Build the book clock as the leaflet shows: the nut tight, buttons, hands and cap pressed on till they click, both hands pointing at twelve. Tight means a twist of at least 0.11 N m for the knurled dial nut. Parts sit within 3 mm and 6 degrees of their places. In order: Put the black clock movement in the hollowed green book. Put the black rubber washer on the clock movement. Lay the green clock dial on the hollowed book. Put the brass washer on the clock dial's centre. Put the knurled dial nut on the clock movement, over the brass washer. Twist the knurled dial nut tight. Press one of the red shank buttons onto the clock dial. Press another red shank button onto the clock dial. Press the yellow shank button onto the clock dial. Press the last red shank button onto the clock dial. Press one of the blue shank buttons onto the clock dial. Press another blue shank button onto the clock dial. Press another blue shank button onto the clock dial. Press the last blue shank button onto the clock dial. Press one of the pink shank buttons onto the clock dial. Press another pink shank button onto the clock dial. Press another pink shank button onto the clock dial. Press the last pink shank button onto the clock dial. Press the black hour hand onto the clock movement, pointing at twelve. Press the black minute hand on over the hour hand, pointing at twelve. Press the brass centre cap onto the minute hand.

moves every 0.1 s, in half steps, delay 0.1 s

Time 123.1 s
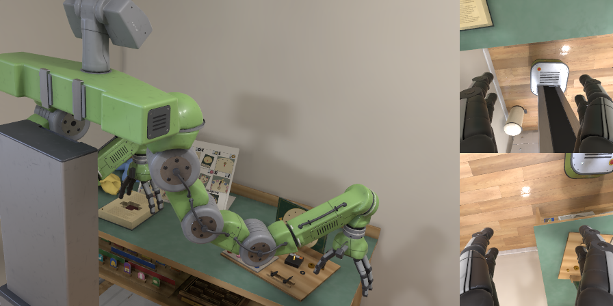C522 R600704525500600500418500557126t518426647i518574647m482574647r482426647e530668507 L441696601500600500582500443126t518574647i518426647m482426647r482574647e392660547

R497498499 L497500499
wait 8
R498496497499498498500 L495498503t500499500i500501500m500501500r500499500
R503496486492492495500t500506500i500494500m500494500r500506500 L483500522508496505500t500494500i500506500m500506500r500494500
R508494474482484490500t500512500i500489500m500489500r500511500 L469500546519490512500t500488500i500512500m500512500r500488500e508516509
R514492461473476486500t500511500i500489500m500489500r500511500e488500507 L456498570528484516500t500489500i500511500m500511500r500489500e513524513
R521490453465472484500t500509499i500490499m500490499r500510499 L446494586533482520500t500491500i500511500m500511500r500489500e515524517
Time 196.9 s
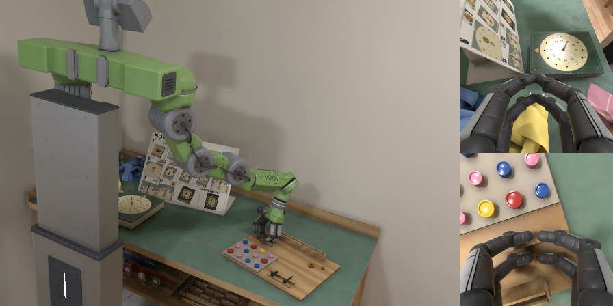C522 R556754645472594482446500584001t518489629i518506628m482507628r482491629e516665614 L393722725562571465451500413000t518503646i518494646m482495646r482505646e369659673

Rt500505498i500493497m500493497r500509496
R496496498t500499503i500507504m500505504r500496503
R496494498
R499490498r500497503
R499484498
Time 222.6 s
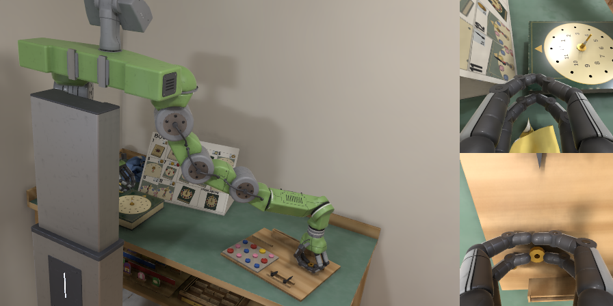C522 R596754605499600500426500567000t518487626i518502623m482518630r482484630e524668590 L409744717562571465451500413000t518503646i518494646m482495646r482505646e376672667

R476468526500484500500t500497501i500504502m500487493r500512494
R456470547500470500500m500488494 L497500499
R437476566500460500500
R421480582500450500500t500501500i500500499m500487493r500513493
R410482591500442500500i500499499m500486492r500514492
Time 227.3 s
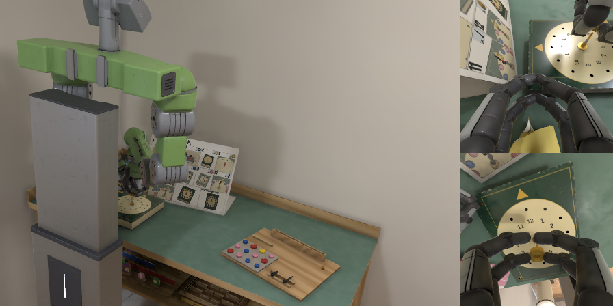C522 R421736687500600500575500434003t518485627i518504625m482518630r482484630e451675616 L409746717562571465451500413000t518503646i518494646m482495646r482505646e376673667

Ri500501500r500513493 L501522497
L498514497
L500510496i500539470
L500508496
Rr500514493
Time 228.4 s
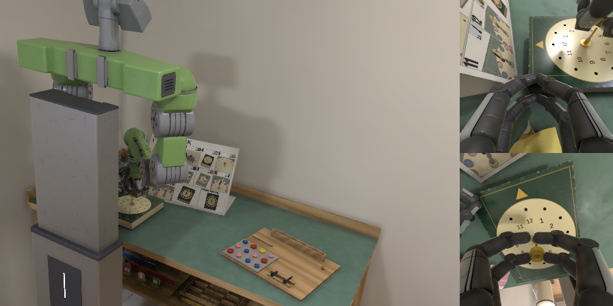C522 R421738687500600500575500434003t518485627i518504625m482518630r482484630e451675616 L409747717562570465451500413000t519504646i518495646m482495646r482505646e376673668

R500514500 L500504496501500502500
R501516497
R501520497
R500518500r500514493
R500516500i500499500
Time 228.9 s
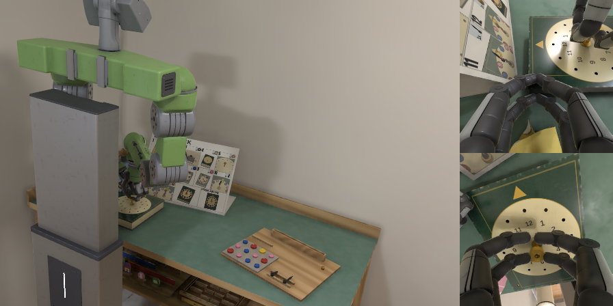C522 R421742687500600500575500434004t518485627i518505625m482518630r482484630e451677616 L409747717562570466451501413000t519504646i518495646m482495646r482505646e376673668

R502512499
R501510497 L500506496
R501506497
R501504497
R500502500i500501500r500513493 L500504496
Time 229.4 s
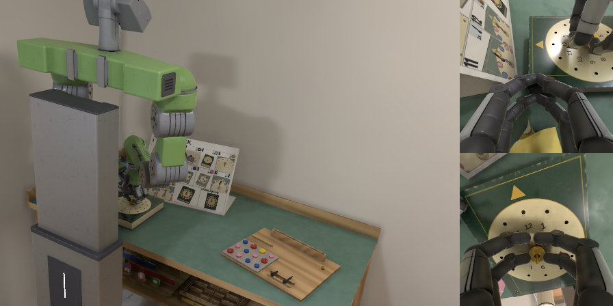C522 R421745687500600500575500434003t518485627i518504625m482518630r482484630e451677616 L409747717562570466451501413000t519504646i518495646m482495646r482505646e376673668

hold
hold
hold
R501502497r500514493
R501506497i500499500
R501506497
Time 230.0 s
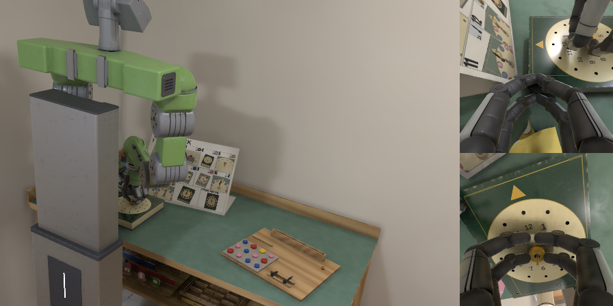C522 R421746687500600500575500434004t518485627i518505625m482517630r482484630e451678616 L409747717562570466451501413000t519504646i518495646m482495646r482505646e376673668

R500504500
L500506496
Rr500513493
Ri500501500
hold
R501504497500504500500
R504504495500524500500
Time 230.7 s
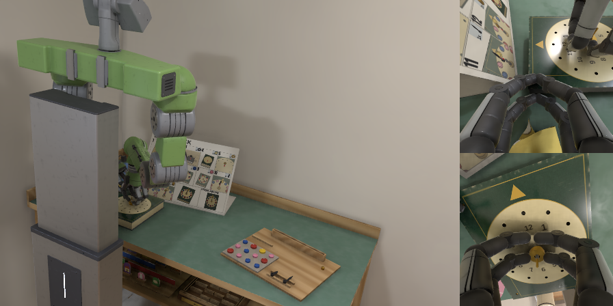C522 R421746687500600500575500434003t518485627i518505625m482518630r482484630e451677616 L409747717562570466451501413000t519504646i518495646m482495646r482505646e376673668

R507504491500550500500
R506504487500580500500i500499500m500486493r500514493
R509504483500604500500 L500504496
R505504481500614500500
R502502480499618498500
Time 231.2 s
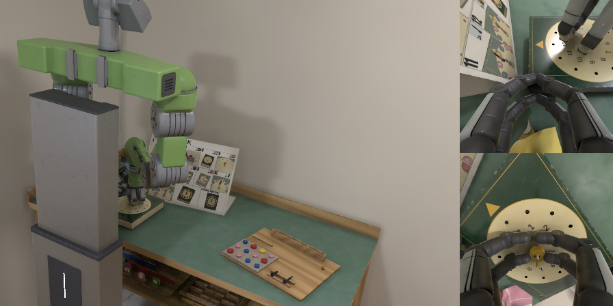C522 R422746685499600500520500402003t518485627i518504625m482518630r482484630e452677613 L409747717562570466451501413000t519504646i518495646m482495646r482505646e376673668

R498502480499618498500
R495504480499618498500i500501500r500513493
R492504482500618500500
R488502484498618501500
R486502488498618501500
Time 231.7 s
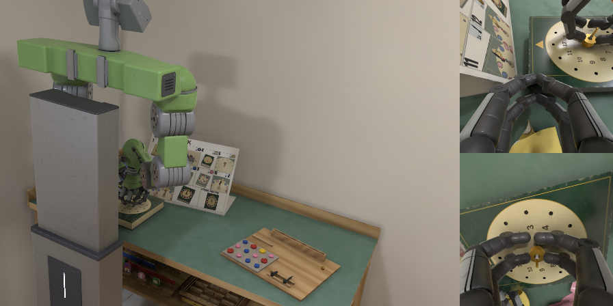C522 R421746681500600501423500436003t518485627i518505625m482517630r482483630e452675610 L409747717562570466451501413000t519504646i518495646m482495646r482505646e376673668

R483502491499616498500r500514493
R483502494499616498500i500499500
R482502497500616500500m500486493
R482502501499616503500
R484502505499616503500
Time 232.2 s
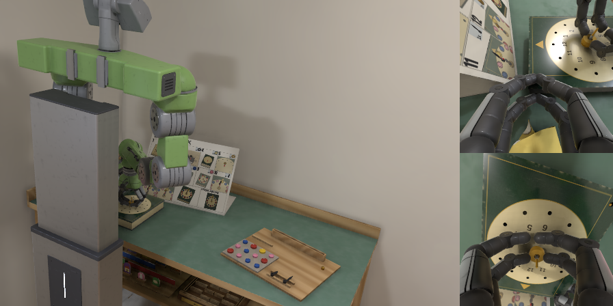C522 R417746680501600500407501537003t518485627i518504625m482517630r482483630e450671612 L409747717562570466451501413000t519504646i518495646m482495646r482505646e376673668

R486502508500618500500
R488502512500616500500
R491502512500616500500i500501500 L500506496
R495502515501616502500
R499502514501618502500m500487493r500513493
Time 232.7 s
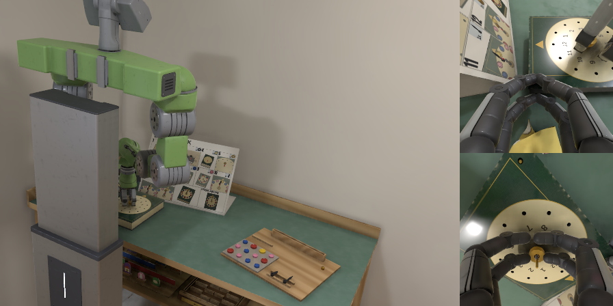C522 R414746683501600500488500599003t518485627i518505625m482517630r482484630e447666617 L409747717562570466451501413000t519504646i518495645m482495646r482505646e376673668

R504502514501618502500
R508502514500616500500i500499500m500486493r500514493
R510502513500616500500
R513502511500616500500i500499499
R516502507500616500500m500485493r500514493
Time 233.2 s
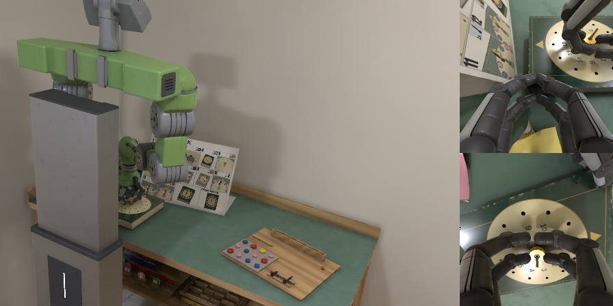C522 R415746687500600500581500558003t518485627i518504625m482518630r482484630e447661621 L409747717562570466451501413000t519504646i518495646m482495646r482505646e376673668

R518502503500618500500
R519502500502614499500m500486493
R515502498502592499500i500500501 L500504496
R511502496500566500500
R507502496500536500500
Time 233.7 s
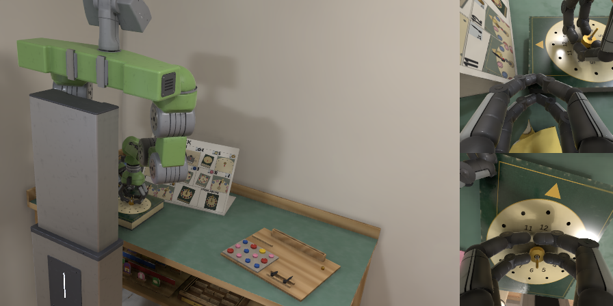C522 R419746688500600500595500468003t518485627i518504625m482517630r482484630e448658621 L409747717562570466451501413000t519504646i518495646m482495646r482505646e376673668

R503502498500514500500
hold
hold
R502502499502502499500i500501500r500513493
R502502499502504499500t500497502i500506502m500491496r500508496e502508496
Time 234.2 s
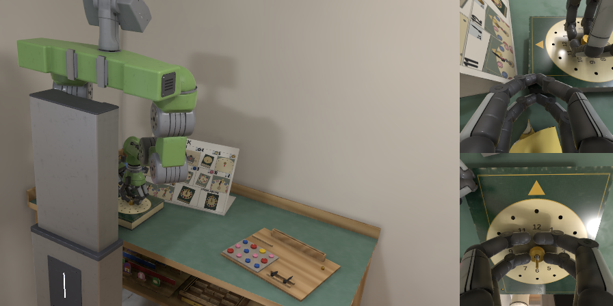C522 R420746688500600500590500457003t518485627i518504625m482517630r482484630e448658621 L409747717562570466451501413000t519504646i518495646m482495646r482505646e376673668

Rt500492503i500515504m500501499r500498499e502512496
Rt500489504i500519505m500508501r500491501
Ri500516504m500509501r500490501
R501500497500494500500t500496501m500508501r500492501
R497498499500472500500m500503501r500497501
